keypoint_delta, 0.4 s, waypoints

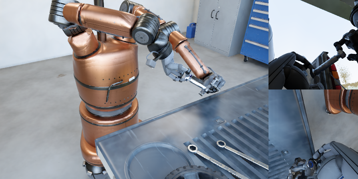R 173 347 635, 85 41 -33, -12 76 63, 16, tips 14 19 91, 14 60 91, 5 36 62, -8 34 55. L 228 372 600, -59 10 -80, -37 85 38, 7, tips 14 -25 90, 15 -52 91, 5 -38 52, -8 -36 47. Camera 1326, 0 52 85, 100 1 0

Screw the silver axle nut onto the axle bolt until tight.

R489498503510497524491498473t500500500i500500500m500500500r500500500 L500499500503495498497507503t502492497i501507496m500500500r500500500
